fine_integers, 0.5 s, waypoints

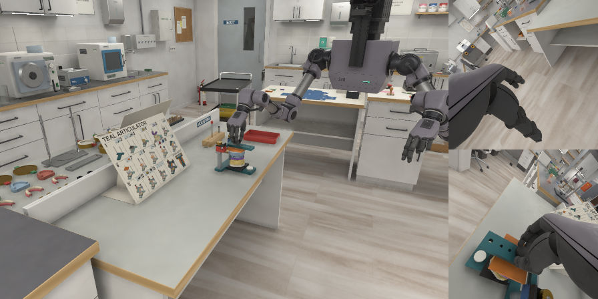R 630 -335 156, 2 1 -100, 100 7 2, 21, tips 15 29 124, 22 64 125, 5 65 125, -11 40 61, -27 38 55. L 469 360 214, 0 0 -100, -98 17 0, 96, tips 15 10 124, 26 -103 125, 5 -104 125, -11 -40 66, -27 -37 59. Base. Camera 1729 464 650, -72 -58 -37, -63 78 0
62985,-33537,15555,21402,22924,274,2074,1463,2887,12400,2200,6418,12484,500,6505,12548,-1140,4002,6106,-2715,3775,5530,46941,36032,21392,-20170,24065,-47,9600,1484,1001,12370,2570,-10326,12484,500,-10403,12540,-1130,-4000,6570,-2701,-3744,5945,0,0,0

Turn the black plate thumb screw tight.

63152,-33644,15544,30313,7717,111,621,1660,4251,12050,2200,5823,12311,500,5607,12245,-1146,4123,5635,-2722,3893,5214,46954,36007,21388,-20166,24063,-60,9600,1493,1016,12384,2580,-10329,12482,500,-10453,12543,-1139,-3999,6579,-2736,-3782,5903,-2,-2,-5
